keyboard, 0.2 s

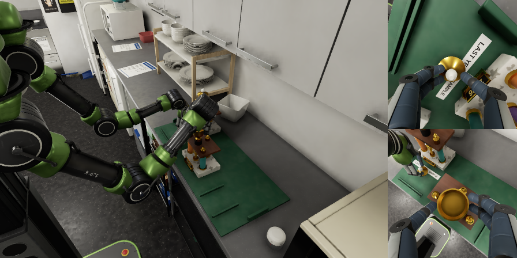R 14 628 799, 20 86 46, 92 -1 -38, 59, tips 0 -38 145, 12 37 146, -12 38 147. L -56 811 1042, 0 100 0, 57 0 82, 30, tips 0 24 145, 12 -23 146, -12 -22 146. Base. Camera 1856, 0 62 78, 100 1 0

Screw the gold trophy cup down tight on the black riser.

-
